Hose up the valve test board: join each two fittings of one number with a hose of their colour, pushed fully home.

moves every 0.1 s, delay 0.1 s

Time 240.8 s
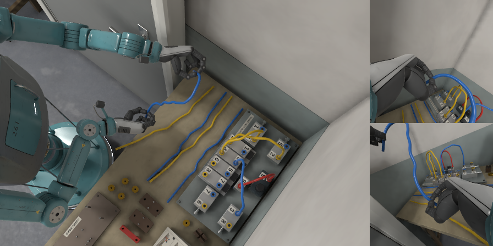C575 R460821346551548571581500442000t518542605i519558608m506545563e385806261 L504771359560544433422513439000t517460606i519443608m507455563e399791403

Le497509472
Le497506476
hold
hold
hold
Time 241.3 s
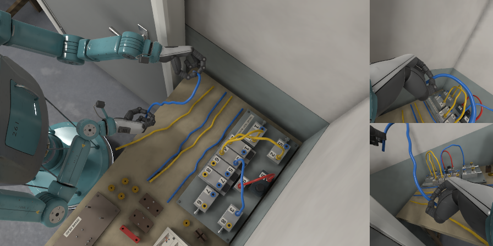C575 R460821346551548572581500442000t518542605i519558608m506545563e385806261 L504771359560544433422513439000t517460606i519443608m507455563e397794393

hold
hold
L500500500
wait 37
B505500496
B516499488
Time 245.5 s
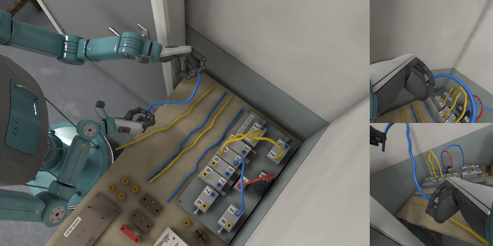C575 R460821346551548571581500442000t518542605i519558608m506545563e385806261 L504771359560544433422513439000t517460606i519444608m507455563e397794393

B529497478
B540495468
B549494461
B556493455
B561492452
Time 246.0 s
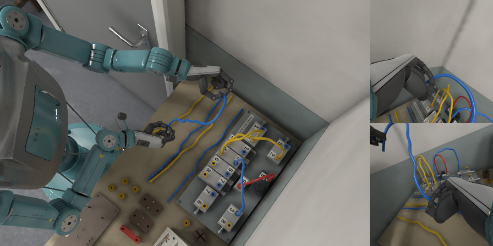C575 R485821327560548564573500432000t518542605i519558608m506545563e399806253 L530771334551544426415513450000t517460606i519444608m507455563e429794382

B562492451
B560493453
B555493456
B548494462
B539495469
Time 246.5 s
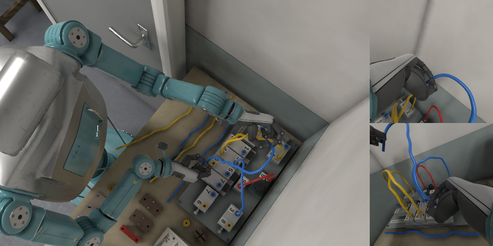C575 R513821300569548554561500421000t518542605i519558608m506545563e415806241 L558771299538544419408513464000t517460606i519444608m507455563e462794364

B528497478
B515499487
hold
hold
hold
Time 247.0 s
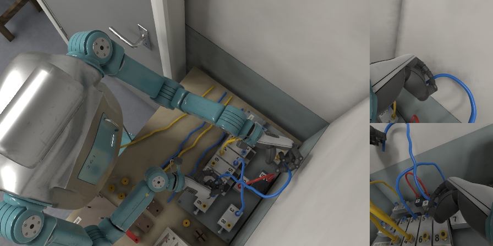C575 R521821288572548550557500418000t518542605i519558608m506545563e421806234 L566771285533544416406513469000t517460606i519444608m507455563e478794354

hold
hold
hold
hold
hold
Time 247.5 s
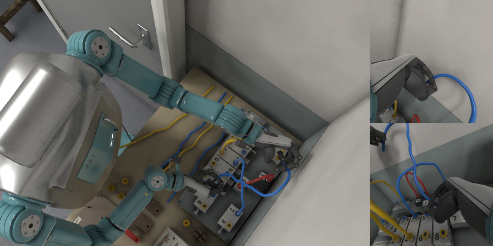C575 R521821289572548550557500418000t518542605i519558608m506545563e421806235 L566771286533544416406513469000t517460606i519444608m507455563e477794354

hold
hold
hold
hold
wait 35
R501505502 L508497510499499500500e508495514
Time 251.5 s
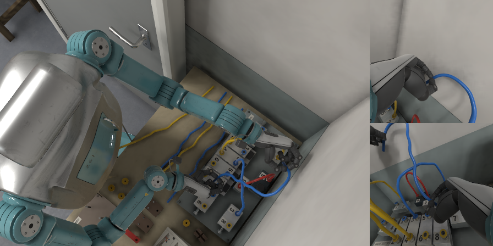C575 R521821289572548550557500418000t518542605i519558608m506545563e421806235 L566771286533544416406513469000t517460606i519444608m507455563e477794354

R502511504501499499500 L516495520499498500500e516489528
R504515507502499498500 L525499531497497501500e516488532
R506515508502498497500 L529507535496496501500e509493525
R509512508502498497500 L529520536495494501500e501500517
R511508507503497496500 L525533533495493501500
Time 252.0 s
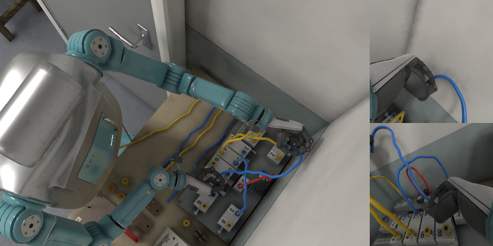C575 R523827292573544552558500419000t518542605i519558608m506545563e421806237 L577772299537540416407510464000t517460606i519443608m507455563e483791365

R513503507503497496500 L520545526495493502500
R513499505503498496500 L515551520495493502500
R513496505503498496500 L511555514495493501500
R512495504503498496500 L507557510495494501500
R511495503503498497500 L504557506495494501500
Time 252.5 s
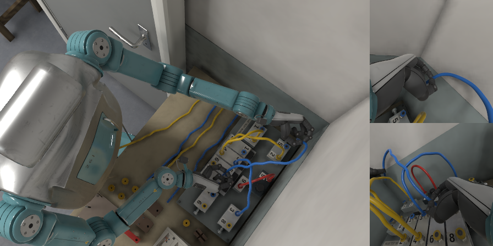C575 R530827295573536558562500421000t518542605i519558608m506545563e424806241 L586797310546534418412504452000t517459606i519443608m507455563e478795367

R511496502502498497500 L502554504496494501500
R509498501 L501548502498496501500
R507500501501499499500 L501541501499498501500
R505503501 L501531501
R503505501 L500523500
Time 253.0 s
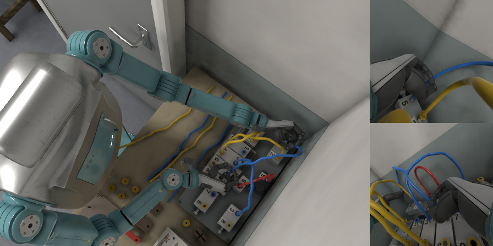C575 R535826296573531561564500423000t518542605i519558608m506545563e427804243 L588824312551530419415500447000t517459606i519443608m507455563e476797360

R501505500 L499512500
L500504500
hold
hold
R498503502 L499502499
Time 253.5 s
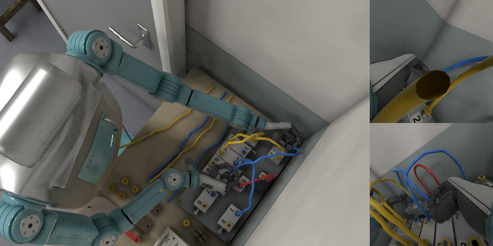C575 R535827296573531561564500423000t518542605i519558608m506545563e427804244 L588827312551530419416500447000t517459606i519443608m507455563e476796360

R497506503 L498505499
R498507502 L499507500
R499506501 L500506500
R500505501e502499500 L501505500
R501504501 L500504499
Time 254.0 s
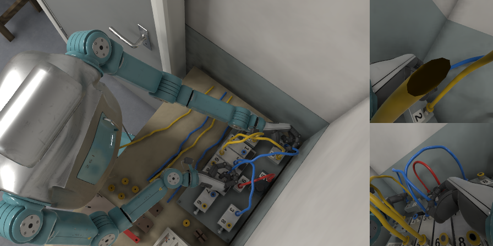C575 R534830297573531561564500423000t518542605i519558608m506545563e427805245 L587829312551530419415500447000t517459606i519443608m507455563e477796359

R502503500 L500504499
R501502501 L501503498
R501502501 Li507528476
hold
hold
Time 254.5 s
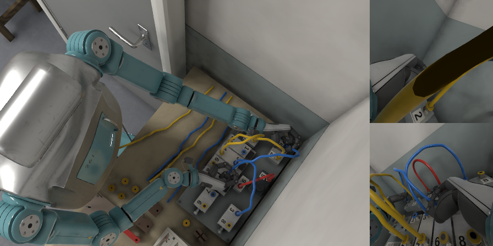C575 R535831297573531561564500423000t518542605i519558608m506545563e428804245 L587830311551531419415500447000t517459606i518444608m507455563e478795358

hold
hold
hold
R499502498t505525480i506475481 L499501502499499499500t506474478i507527478
R497502497500500499500t504522483i505477484 L498501504t505477482i506525482
R494501495501500499500t503519487i504480487m500501499 L496501507498500499500t504480485i505522485
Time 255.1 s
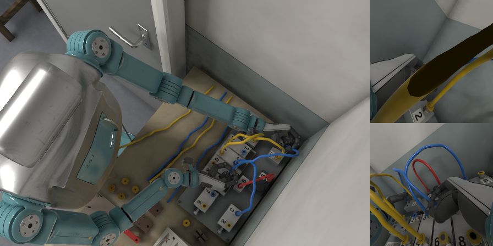C575 R534831297573531561564500423000t518542605i518558608m506545563e427804245 L587830312551530419416500446000t517459606i518444608m507455563e477795358

R491501493t503516490i504483490 L495500509497500498500t503483488i504518488
R490501492501501499500t502514491i503485491 L493501511497499498500t503484490i504516489
R490502491t502513492i503486492 L493501511497499499500t502485490i503515490
R493503493t502513492i503487492m500499501 L495502509t502486491i503514491
Rt502512492 L498503505500500500500
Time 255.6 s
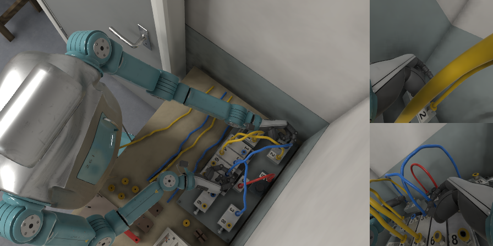C575 R531830295574528561564500423000t518541607i518558609m506546562e424806242 L585829315552524418416500446000t517461607i519444609m507455563e474798362

Ri503488492 L499503503t502487492i502513492
R498503498t501512493
hold
Rt500511493i498489493 Lt501487492
Rt500513492i497488492 Lt501486491i501514491
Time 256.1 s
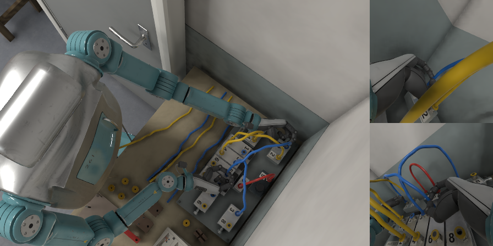C575 R530830294574529561564500423000t519541607i523558609m506545563e423806242 L584829316552524418416500446000t518461607i521444609m507455563e474799363

R500503498t503521485i501480486m500500501 L500503502t503478484i503521484m500500501
R499506499t505529475i507473476 L500506502t505470474i505528474
R499508499 L499508501i507528474
R499509498t505529475i507472476 L499509501
R499509498m500500499 L499509502m500500499
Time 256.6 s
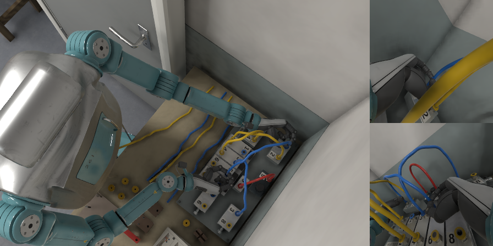C575 R530830294574528561564499423000t518541607i519559609m506545564e423806242 L584829316553523418416501446000t518461607i519444610m507455563e474798363

hold
hold
hold
R500503499 L500503500
R500501500t505528475 L501501499
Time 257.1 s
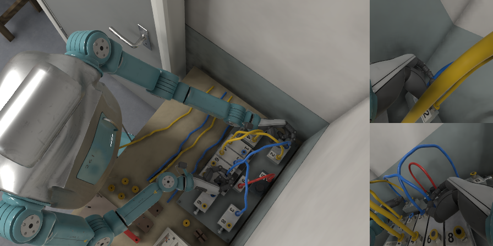C575 R530831294574528561564500423000t518542607i519559609m506545563e423806242 L584830316552523418416500446000t518461608i519444610m507455563e474798363

Rt503521483i505477483m500500503 Lt504477482i505522482m500501503
Rt501505495i502491493m500499506 Lt501493494i501508492m500501506
Rt500492500i500502498m500499510 Lt500506500i499496498m500501510
Rt499490501i499503499m500499508 Lt500507499i499494498m499500509
Rt499490501i499504500m500500506 Lt500508500i499493499
